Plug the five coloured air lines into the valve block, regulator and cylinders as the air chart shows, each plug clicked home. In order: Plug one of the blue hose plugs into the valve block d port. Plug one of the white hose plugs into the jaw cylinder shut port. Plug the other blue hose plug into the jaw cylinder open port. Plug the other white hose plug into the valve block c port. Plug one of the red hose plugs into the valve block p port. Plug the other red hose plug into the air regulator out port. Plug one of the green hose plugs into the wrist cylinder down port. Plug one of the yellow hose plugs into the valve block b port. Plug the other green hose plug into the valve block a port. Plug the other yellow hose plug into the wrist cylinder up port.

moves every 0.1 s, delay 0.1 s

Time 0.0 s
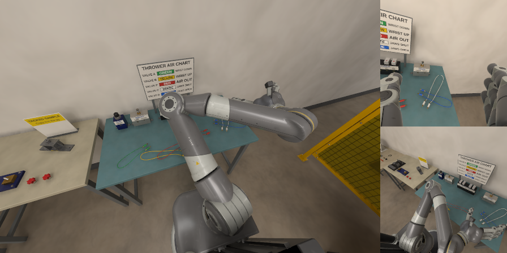C549 R580596380499529596597476509152t500408676i530590678m500590678r470590678e488586346 E485549

hold
R500497500
R500490500e500491500
R500482500e500482500
R500477500e500478500
R500477500e500478500
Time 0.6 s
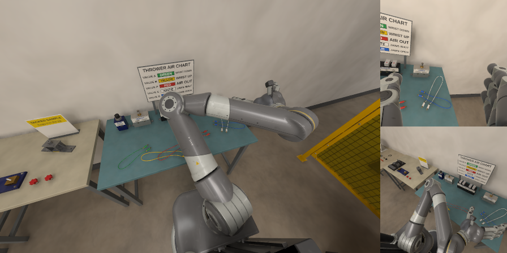C549 R580595380499529596597476509152t500408676i530590678m500590678r470590678e488586346 E485549

R500480500e500479500
R500487500e500484500
hold
hold
hold
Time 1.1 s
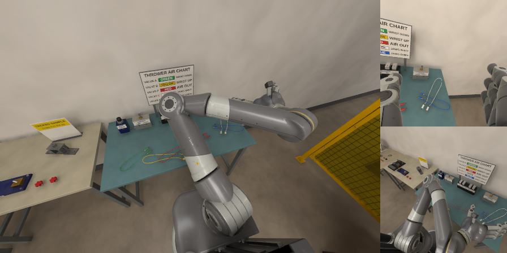C549 R580596380499529596597476509152t500408676i530590678m500590678r470590678e488586346 E485549

hold
hold
B502500500
B511500501
B525500503
B538500505
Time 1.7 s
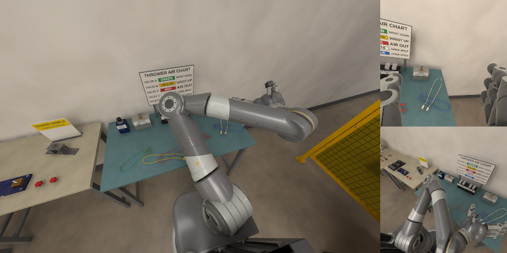C549 R580596380499529596597476509152t500408676i530590678m500590678r470590678e487586349 E485549

B548500506
B554500507
B555500507
B551500507
B542500506
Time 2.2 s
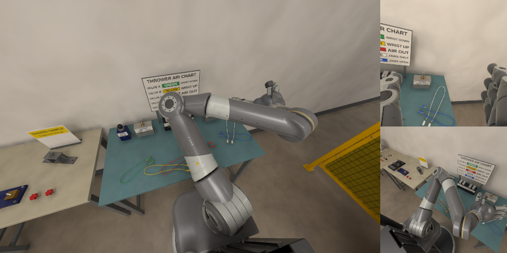C549 R580596380499529596597476509152t500408676i530590678m500590678r470590678e487586348 E485549

B530500504
B515500502
hold
hold
hold
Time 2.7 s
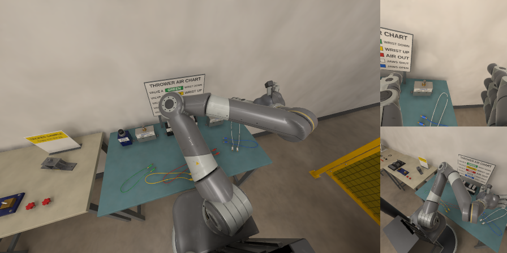C549 R580596380499529596597476509152t500408676i530590678m500590678r470590678e488586346 E485549

hold
hold
hold
hold
R500500500
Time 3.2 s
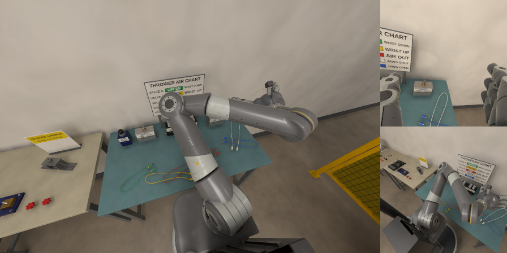C549 R580596380499529596597476509152t500408676i530590678m500590678r470590678e488586346 E485549

hold
hold
E512500
E537500
E563500
E576500
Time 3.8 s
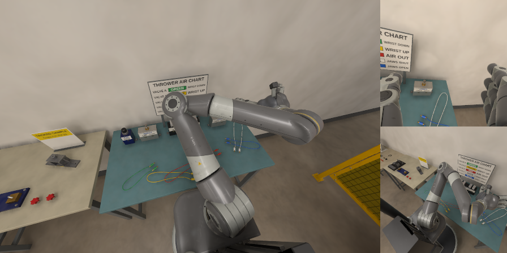C549 R593596373507529595597476500152t500408676i530590678m500590678r470590678e498586347 E490549

E566500
hold
hold
hold
hold
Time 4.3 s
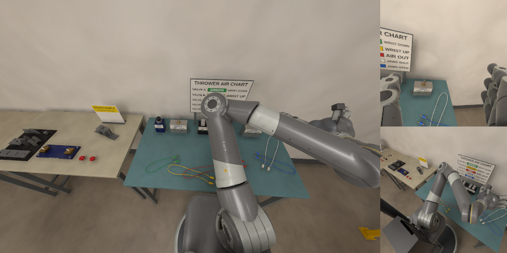C549 R627596344532529590594476474152t500408676i530590678m500590678r470590678e529586344 E506549

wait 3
Ri500501499r500501499
Ri500509496r500509496
Ri500517491r500517491
Ri500527485r500527485
Ri500521487r500521487
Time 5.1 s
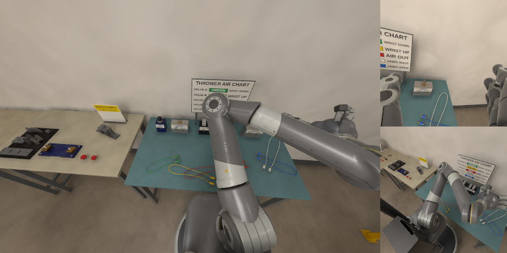C549 R628596344532529590594476474152t500408676i530607670m500590678r470607670e530586344 E506549

Ri500516489r500516489
Ri500509492r500509492
hold
hold
R499505497499498501500t500507500m500494500
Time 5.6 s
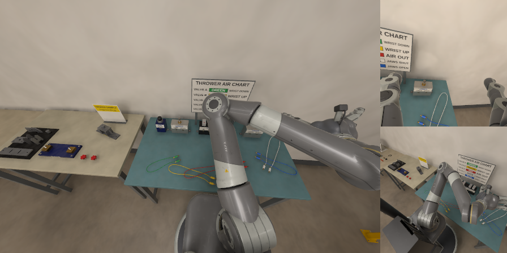C549 R628596344532529590594476474152t500407676i530624657m500590678r470624657e530586344 E506549

R498511493499497502500t500512500m500488500e498471485
R497517489498495503500t500511500m500489500e500458477
R495521486497493503500t500509499m500490499
R494526484496492504500t500508499m500490499
R494532481496490505500t500507500m500489500
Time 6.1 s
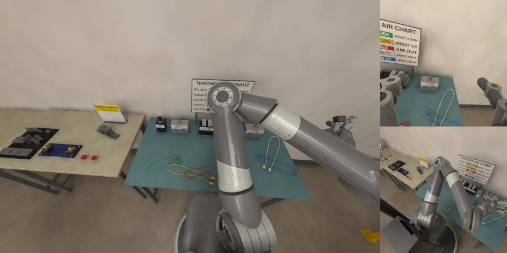C549 R625607338521534592597480486128t500422676i530624657m500573678r470624657e533565331 E506549

R493535478495488506500t500507500m500488500
R492538476494488506500t500507500m500487500
R490539477494488506500t500507500m500488500e542474467
R490537479494488506500t500508499m500488500e541480468
R492534480494489505500t500508500m500488500
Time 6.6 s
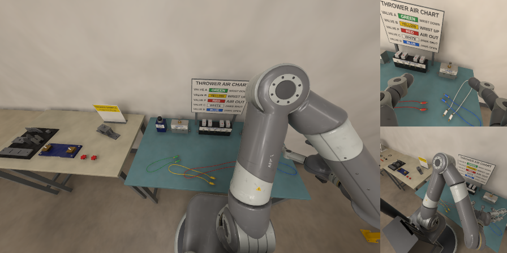C549 R619628325494542591599491510100t500432676i530624657m500555678r470624657e556544309 E506549

R492531481495490505500t500509500m500488495e536493477
R492530483495490505500t500509500m500488490e534499483
R494524487496492504500t500510500m500487483e527504493
R496516491497495502500t500510500m500489487e517505500
R497509495t500510499m500490492e508503502
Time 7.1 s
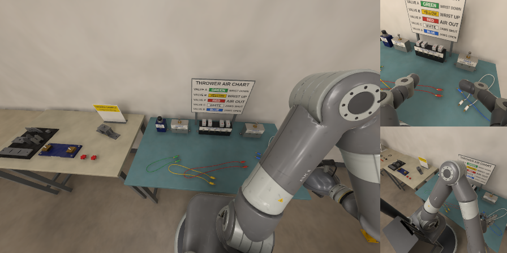C549 R615642317477546586596499526066t500445676i530624657m500534662r470624657e573544301 E506549

Rt500511493m500490498e502501501
R499501500499500500500t500512488m500489499
Rt500512484m500495500
Rt500512487m500495500
Rt500509492
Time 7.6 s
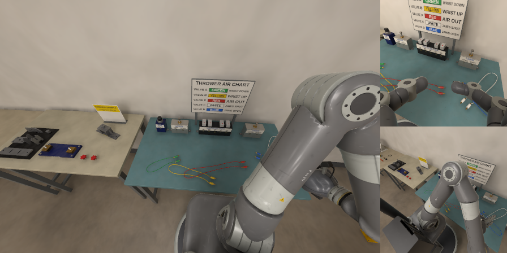C549 R615643317476547585596500527036t500464661i530624657m500523660r470624657e573544301 E506549

Rt500507497
Rt500506500
Rt500505501
R501501501500499500500t500506501
R504505503499498500500t500505500
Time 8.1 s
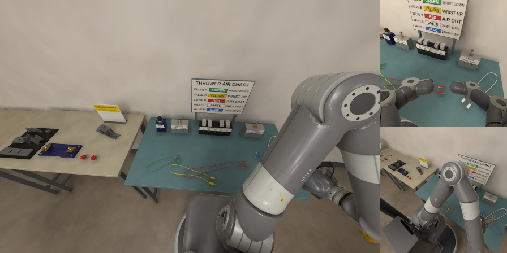C549 R615643317476547585596500527024t500473658i530624657m500521660r470624657e574544302 E506549

R508512506499496499500t500501500m500499500
R513519511498493498500t500502499i500497503m500494498r500497503
R518526515497491497500t500499500i500501500m500499500r500501500
R521532519497490496500t500502500m500501500e524530525
R523536521497489495500i500501499m500503501r500501499e524534526
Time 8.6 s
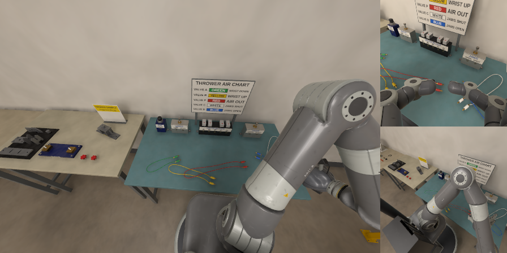C549 R623655324466551579591497541020t500475658i530625657m500518660r470625657e585555310 E506549

R524537522497488495500e523535524
R524537521497488495500e521536522
R524537521497488494500e518536520
R524537522497489494500e516536518
R524537522498489494500e514537517
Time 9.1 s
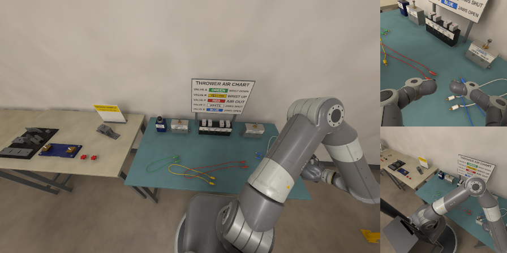C549 R636677335452558566578493563020t500477658i530624657m500520660r470624657e598575321 E506549

R524537522498488494500
R524537522498489493500
R524537522498489493500
R524537522498489493500e512541509
R523536521499489493500e510540507
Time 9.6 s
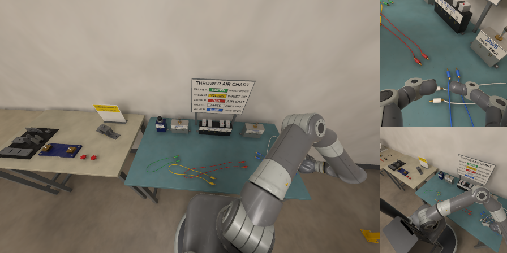C549 R649698347444566551559488580020t500477658i530624657m500520660r470624657e607597326 E506549

R520532519499490494500e510536503
R516525515499493495500e508529501
R512517510500495496500e504519500
R507510507501497497500e502511500
R503504503
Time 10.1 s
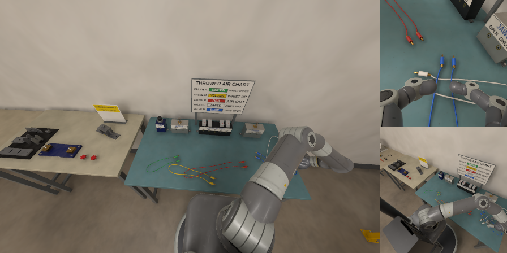C549 R657711355442569543546485587020t500477658i530624657m500520660r470624657e612612326 E506549

hold
hold
hold
R498503502
R494507504499500499500
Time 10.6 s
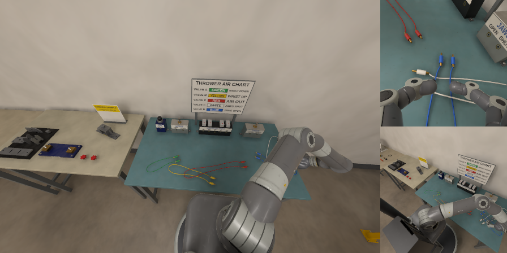C549 R657711355443570543547485587020t500477658i530624657m500520660r470624657e611613326 E506549

R488511508
R484515511
R482518511
R482519512
R481518512e486509512
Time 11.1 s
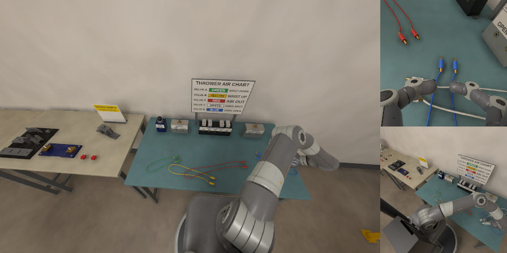C549 R648720361443570542546485587020t500477658i530624657m500520660r470624657e606616332 E506549

R481518512500500499500e486512513
R484517511
R486516508
R489513506
R493509504
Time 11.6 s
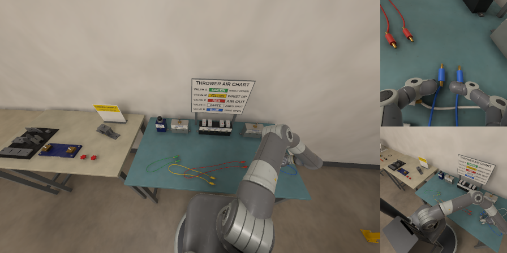C549 R640729366443571542546485587020t500477658i530624657m500520660r470624657e600621337 E506549

R496506502
R498504501
hold
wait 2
R500501500
R500502500
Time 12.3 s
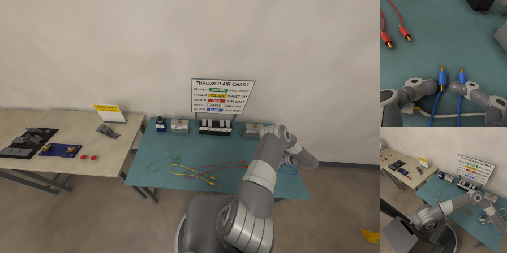C549 R639731367444571542546485587020t500477658i530624657m500520660r470624657e599622337 E506549

R500502500
hold
hold
R499500501
R498499502t500501501
hold
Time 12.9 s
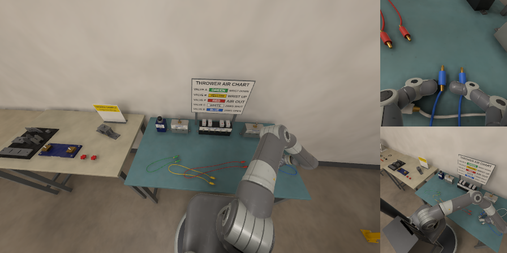C549 R638731367444571542546485587020t500477658i530624657m500520660r470624657e599622337 E506549

R499499500
hold
hold
Rt500504500m500496500
Rt500505500m500495500
R500500501m500495500
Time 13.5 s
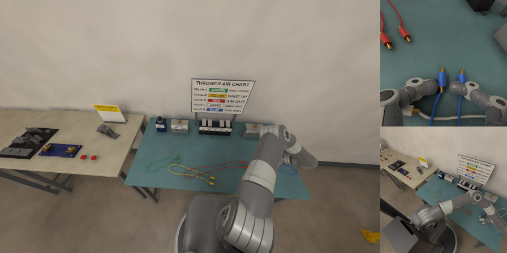C549 R638731367444571542546485587016t500479658i530624657m500519660r470624657e599622337 E506549

Rt500504500m500495500
Rt500504500m500495500
Rm500495500
Rt500499499m500498500
Rt500506495i500497503m500489493r500497503
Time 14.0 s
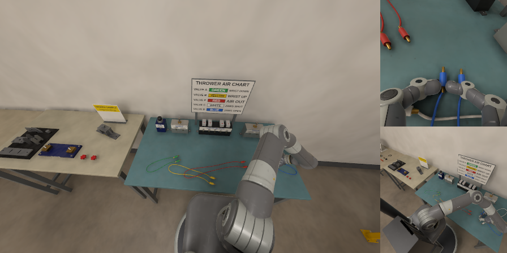C549 R638731367444571542546485587006t500484659i530624657m500513661r470624657e599622337 E506549

Rt500513491i500493506m500478485r500493506
Rt500519487i500493506m500471478r500493506
Ri500492506r500492506
Rt500521486i500492506m500470478r500492506
Ri500492506r500492506
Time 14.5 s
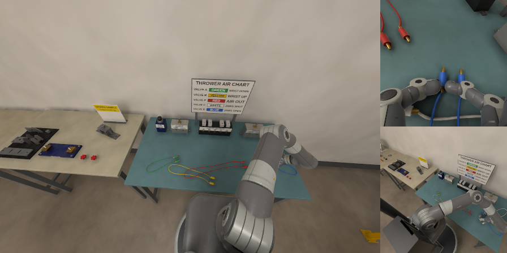C549 R638731367444571542546485587006t500483659i530616664m500512660r470616664e599622337 E506549

Ri500492505r500492505
Ri500492505r500492505
Ri500492505r500492505
Ri500492505r500492505
hold
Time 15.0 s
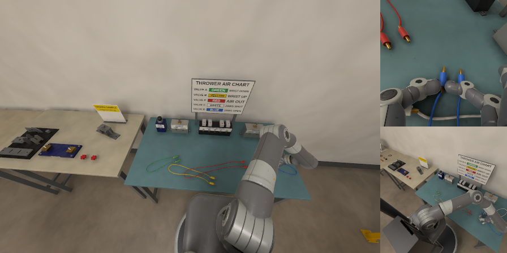C549 R638731367444571543546484587005t500483659i530604672m500512660r470610668e599621337 E506549

Rr500492505
hold
R499498499
R498494499r500492505
R496489502499501501500
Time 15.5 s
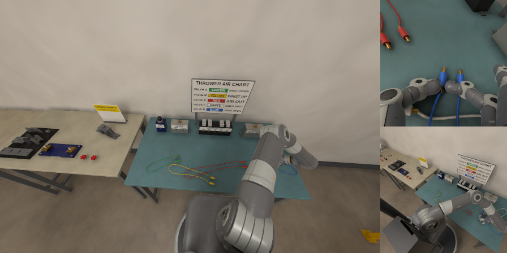C549 R638730367444571543546484587005t500483659i530600675m500512660r470606671e598620337 E506549

R494483505500503500500e490488506
R488480508502507499500
R482480511502511498500
R476481514503513498500
R472484516503515498500e457477515
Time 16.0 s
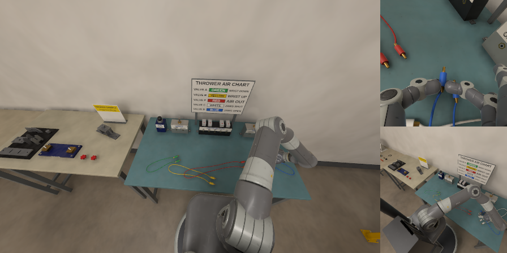C549 R631721372452571552557481580005t500483659i530599675m500512660r470600674e586608343 E506549

R470488516503516497500e452482515
R469491516503517496500e449485513
R469495515503517496500
R470499514503517496500
R470500513503517496500
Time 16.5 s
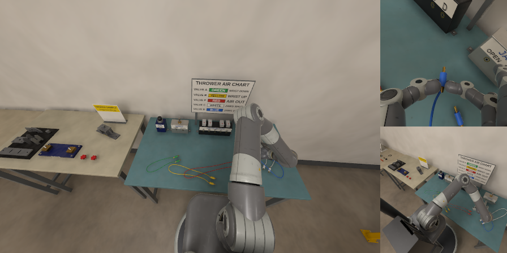C549 R615716381476570568578472556005t500483659i530599675m500512660r470600674e558600349 E506549

R469500513502517496500
R468501513502517495500
R469501514502517495500
R469501516502517495500
R469502517502517495500
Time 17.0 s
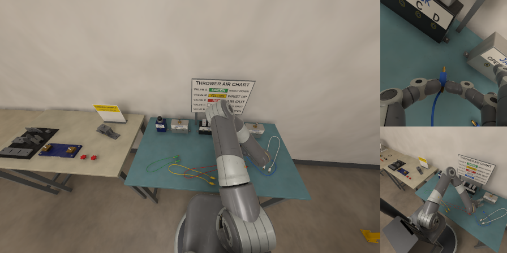C549 R599716388506567574589463527005t500483659i530599675m500512660r470600674e525597347 E506549

R469503519501517494500
R470504519501517495500
R477504517501513496500
R485505512500509497500e459517484
R489505512499506498500e445538479
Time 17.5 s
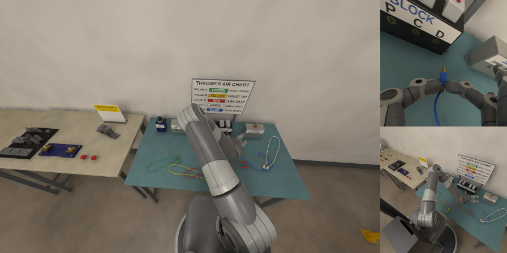C549 R586717397531564570590456500005t500483659i530599675m500512660r470600674e499599337 E506549

R489503513500506498500e444545475
R488503515501506497500t500521484m500471479e457541476
R491506516501505497500e469536480
R495506514500503498500e483527488
R498504510e493517495
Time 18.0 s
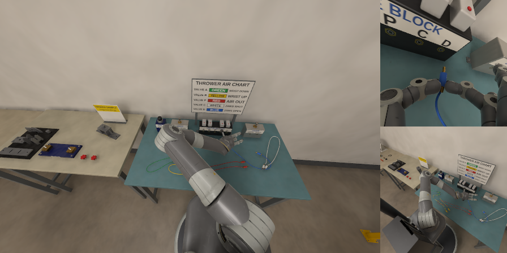C549 R580720404541563566588453491005t500483659i530599675m500512660r470600674e479618327 E506549

R500503505
R500501502
hold
hold
Ri500505496m500471480r500505496
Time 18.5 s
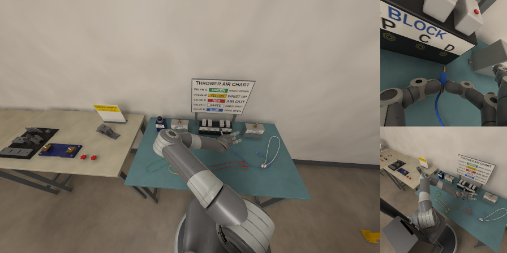C549 R580721406541563566587452491005t500483659i530599675m500512660r470600674e479620327 E506549

Ri500515490r500515491
Ri500518489r500517488
Ri500517488r500517488
Ri500515488r500506495
Rr500507495
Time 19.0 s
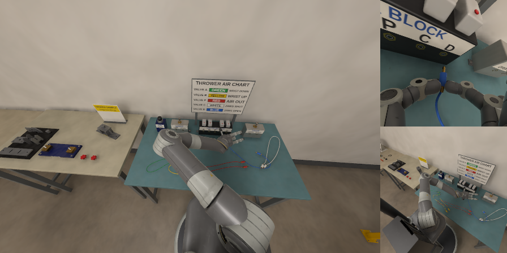C549 R580721406541563566587452491005t500483659i530620661m500512660r470618663e479620327 E506549

Rr500506494
Rr500507494
hold
hold
R500499503500499500500
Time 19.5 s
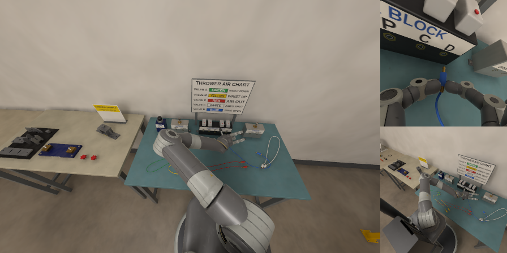C549 R580721406541563566587452491005t500483659i530626655m500512660r470626656e479620327 E506549

R501499507499498501500e503501503
R501498511498496501500e504503504
R501498514498496501500e504506504
R502499513499497501500e504507504
R501499511e503505503
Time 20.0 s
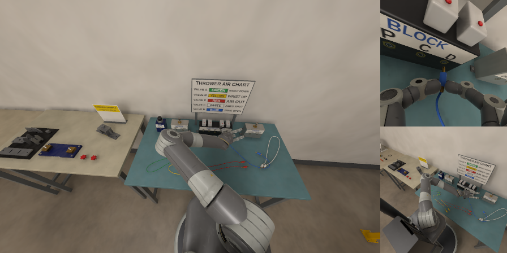C549 R581720412536565566588453497005t500483659i530626655m500512660r470625657e481622329 E506549

R501499509500501500500e501503501
R501499508501502500500e501501501
R501499509502502500500e499503501
R501498511502502500500e498506500
R502499511501502500500e500507500
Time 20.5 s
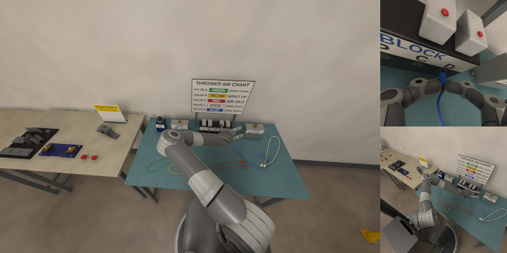C549 R581721416538565566588454494006t500484659i530626655m500513661r470625657e481625329 E506549

R501498514e501505501
R501498516
R502499515r500501499
hold
Rt500518488
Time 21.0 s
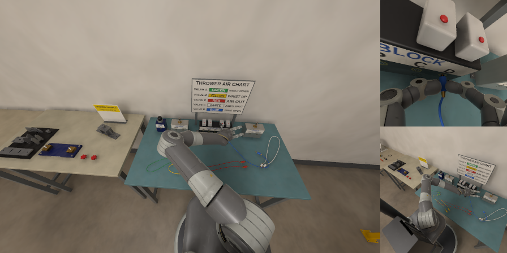C549 R581720418539565566588453494006t500484658i530626655m500513662r470625657e481625330 E506549

Rr500502498
hold
hold
hold
R502499505
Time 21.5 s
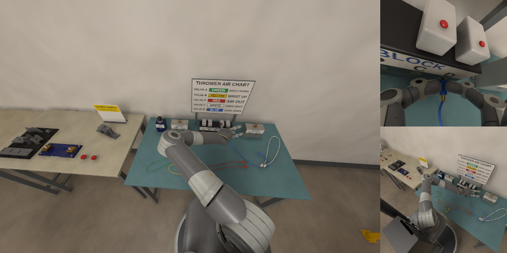C549 R581720419539564566588454493006t500484658i530626655m500513662r470625657e482625330 E506549

hold
hold
R502499503
R502499502t500510495m500484491r500501499
R501500501t500500499m500499500r500501500
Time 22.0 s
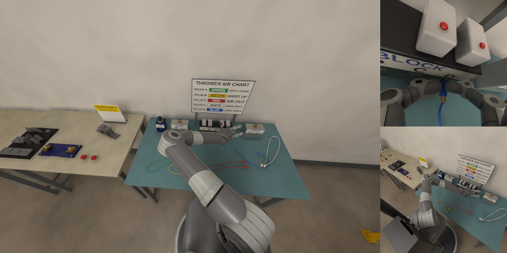C549 R581720420539564566588454493005t500484658i530626655m500512662r470625657e482625330 E506549

R501502499501500499500t500498500m500502500
R502504495503499499500t500497500m500503500
R503506492504498500500t500496500m500505500r500501499
R502506492504498500500t500493500m500508499
R502505494503498500500t500494500i500499501m500506499
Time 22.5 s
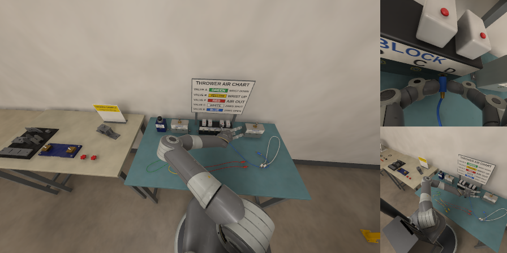C549 R582722417538561570588454493014t500479658i530626655m500517661r470623658e479634327 E506549

Rt500497500m500503499
Rt500501500
Ri500499501
hold
Rt500505500m500494499
R500499501
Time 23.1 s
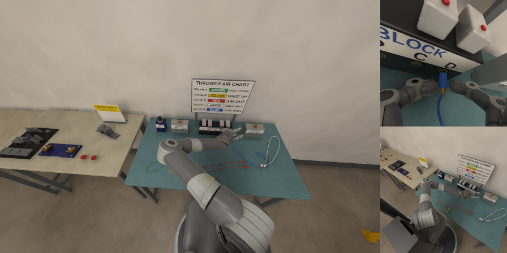C549 R582723416537560571588454493017t500479658i530625657m500519660r470623659e478637326 E506549

R499499502t500504500
Rt500499500m500495500
R500500500t500502498i500498501m500494497r500501499
Rt500510493i500495504m500482489r500498502
Rt500518488i500493506m500473480r500494505
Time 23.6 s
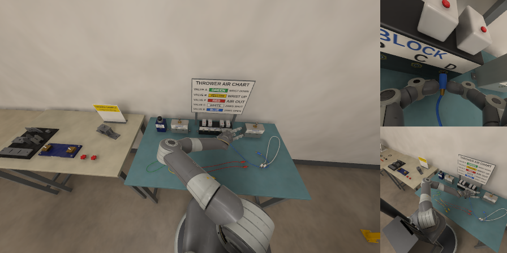C549 R582722417537560571588454493009t500481657i530622659m500513659r470622659e478637326 E506549

Rt500519488i500492506m500472480r500492507
Rt500520489i500492506m500471480r500491507
Ri500492506r500493505
Ri500492505m500470479r500495504
Ri500513490r500510491
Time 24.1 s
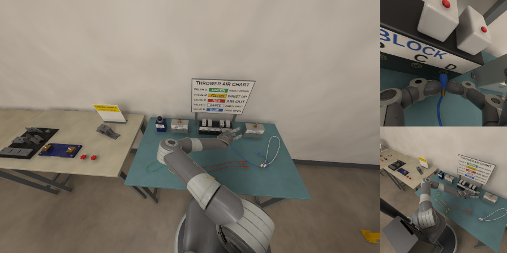C549 R582722417537560571588454493007t500483657i530611668m500514659r470611668e479637326 E506549

Rr500511492
Rr500507494
Rr500507494
Rr500508493
hold
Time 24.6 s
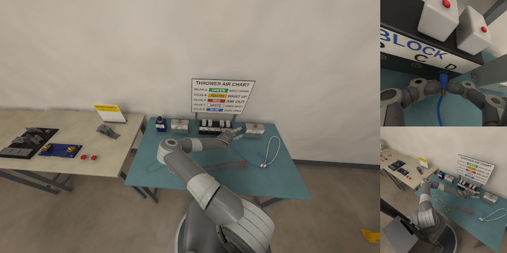C549 R582722417537560571588454493007t500484657i530626656m500514659r470622659e479637326 E506549

hold
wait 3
R500500502
R501499505
R501499509
R501498512
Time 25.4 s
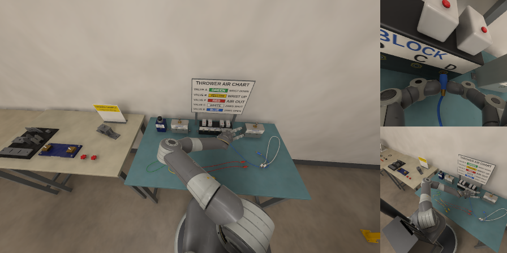C549 R582723418537560571588453493007t500483657i530626656m500514659r470626656e479636327 E506549

R501498513
R501498514
R501498511
hold
hold
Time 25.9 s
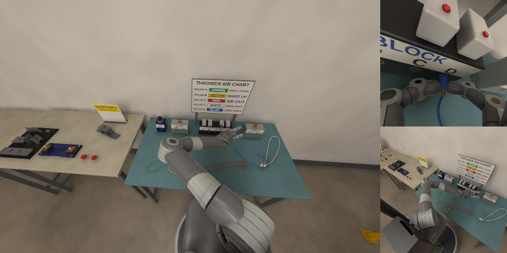C549 R582722419537560571588453493007t500483657i530626656m500513659r470626656e480636328 E506549

R500498507
R500499505
R500499502
R500500500500500500500
R500500499
